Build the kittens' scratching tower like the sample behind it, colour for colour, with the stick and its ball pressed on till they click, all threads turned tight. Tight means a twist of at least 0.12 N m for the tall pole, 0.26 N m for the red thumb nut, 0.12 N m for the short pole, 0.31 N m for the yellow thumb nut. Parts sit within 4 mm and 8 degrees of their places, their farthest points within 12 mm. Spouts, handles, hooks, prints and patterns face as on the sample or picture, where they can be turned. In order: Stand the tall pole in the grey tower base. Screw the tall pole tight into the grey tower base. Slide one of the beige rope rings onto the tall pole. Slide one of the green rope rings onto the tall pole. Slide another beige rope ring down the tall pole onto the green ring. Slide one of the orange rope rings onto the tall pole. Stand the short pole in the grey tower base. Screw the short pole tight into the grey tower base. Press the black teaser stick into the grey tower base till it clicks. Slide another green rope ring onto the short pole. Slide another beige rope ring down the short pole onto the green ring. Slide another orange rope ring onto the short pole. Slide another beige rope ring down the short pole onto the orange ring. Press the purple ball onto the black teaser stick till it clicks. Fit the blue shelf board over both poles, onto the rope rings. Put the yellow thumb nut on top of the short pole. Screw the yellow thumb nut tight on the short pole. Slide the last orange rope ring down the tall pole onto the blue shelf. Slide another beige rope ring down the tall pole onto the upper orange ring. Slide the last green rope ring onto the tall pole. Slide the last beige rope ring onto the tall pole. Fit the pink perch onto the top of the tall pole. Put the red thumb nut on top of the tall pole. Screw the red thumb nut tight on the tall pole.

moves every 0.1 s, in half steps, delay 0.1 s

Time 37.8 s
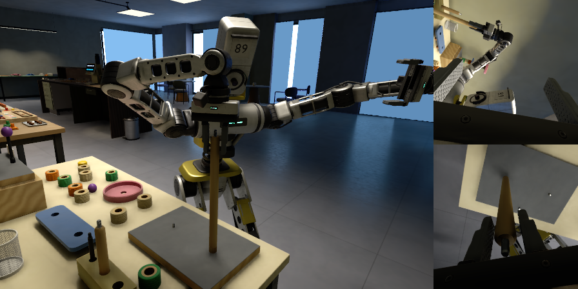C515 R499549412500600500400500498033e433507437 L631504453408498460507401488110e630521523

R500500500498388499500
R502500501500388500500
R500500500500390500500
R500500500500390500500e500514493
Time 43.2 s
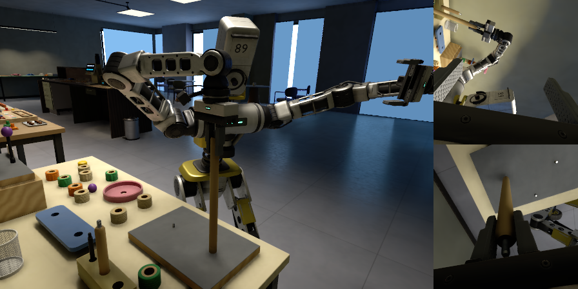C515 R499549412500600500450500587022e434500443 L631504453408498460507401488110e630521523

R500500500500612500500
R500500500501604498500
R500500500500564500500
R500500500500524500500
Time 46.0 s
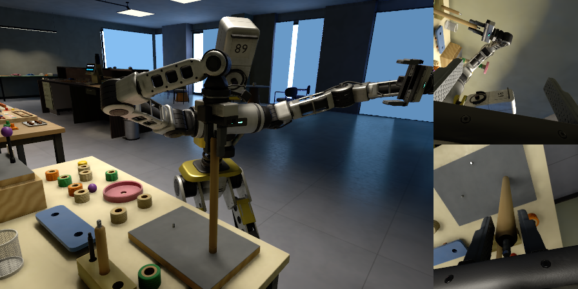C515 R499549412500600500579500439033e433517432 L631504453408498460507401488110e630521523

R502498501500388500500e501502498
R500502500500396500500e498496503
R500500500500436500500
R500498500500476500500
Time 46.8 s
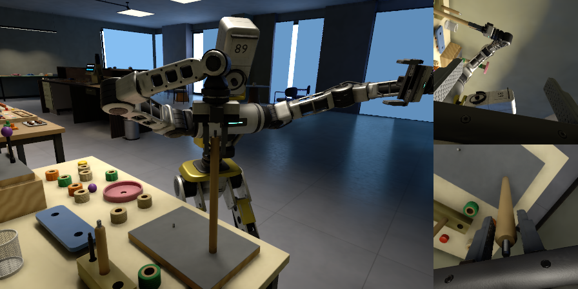C515 R499549412500600500600500505022e433516432 L631504453408498460507401488110e630521523

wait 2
R500502500500500500493
R498506499500508500504
R498506499500542500500e497492505
R498506499500580500500
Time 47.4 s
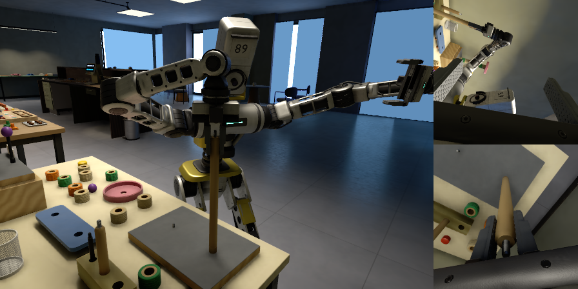C515 R499549412500600500600500499022e433516432 L631504453408498460507401488110e630521523

R498506499500600500500
R498506499500604500500e497486508
R498506499500604500500
R498506499500606500500
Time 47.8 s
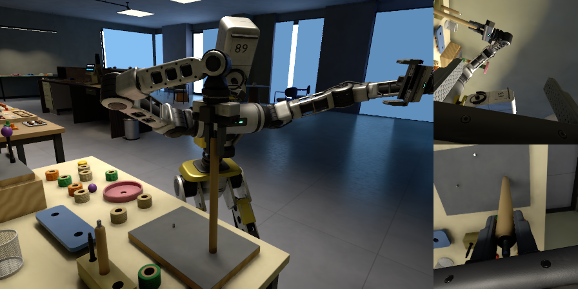C515 R499549412500600500575500434022e433513434 L631504453408498460507401488110e630521523

R498506499500606500500e498486511
R498506499500604500500
R497506501501604498500
R497506501501604498500e497484512
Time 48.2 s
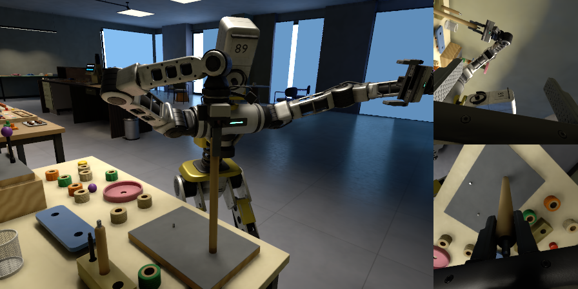C515 R499549412500600500508500400022e433510435 L631504453408498460507401488110e630521523

R497506501500604500500
R497506501500604500500
R497504501500604500500
R499504502500606500500e500480514
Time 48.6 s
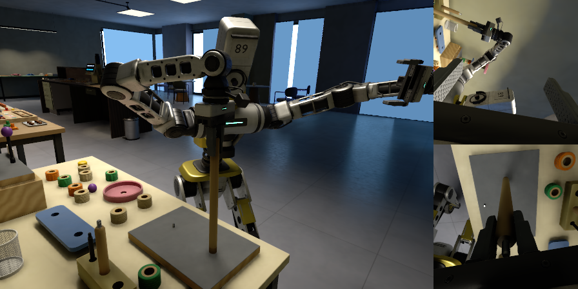C515 R499549412500600500437500422022e433507438 L631504453408498460507401488110e630521523

R499504502500606500500
R499504502500604500500
R499504502501604498500e502480515
R499504502501598498500
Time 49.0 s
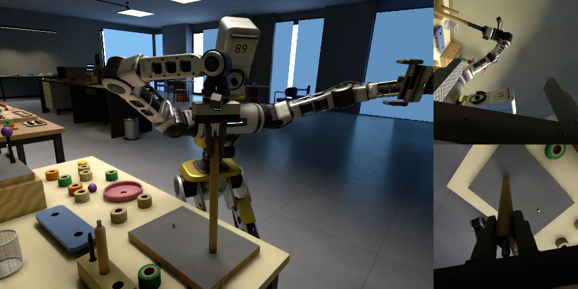C515 R499549412500600500401500487023e433503440 L631504453408498460507401488110e630521523

R499504502500564500500
hold
R498504499503506499500
hold
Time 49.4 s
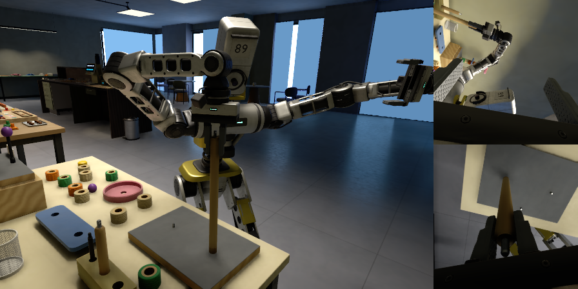C515 R499549412500600499403500523022e434500443 L631504453408498460507401488110e630521523

hold
R498504499500546500500e498506496
R498504499500584500500
R498502499501564498500
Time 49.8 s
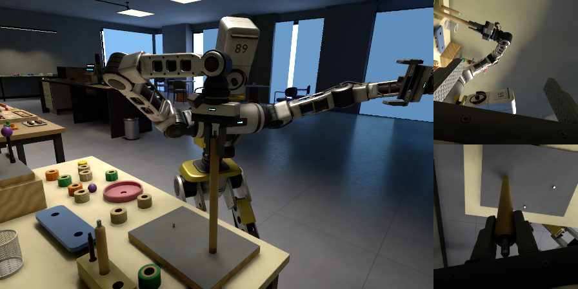C515 R499549412500600500410500544023e434501442 L631504453408498460507401488110e630521523

R498502499501526498500
hold
hold
R498502499500502500523
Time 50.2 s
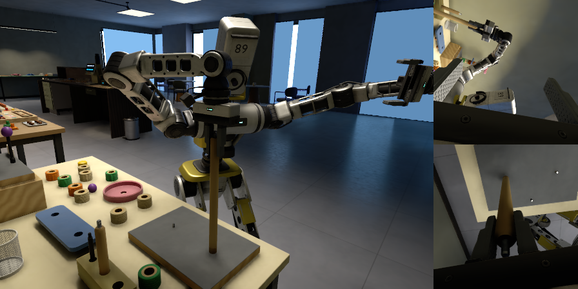C515 R499549412500600500420500560022e434500443 L631504453408498460507401488110e630521523

hold
hold
hold
R502498501
R505492508
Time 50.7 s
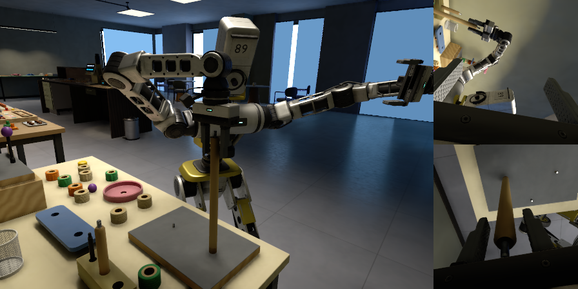C515 R499550412500600500420500561045e434500443 L631504453408498460507401488110e630521523

R511482516
R518468523499500502500
R516460520496502502500
R490468482491504506500
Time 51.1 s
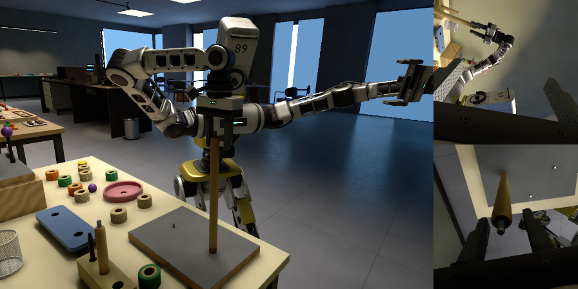C515 R501545415499600499421500561045e435498444 L631504453408498460507401488110e630521523

R461484442486506510533
R445508423484508514500
R443530422482508517500
R447552426484508518500e491528477
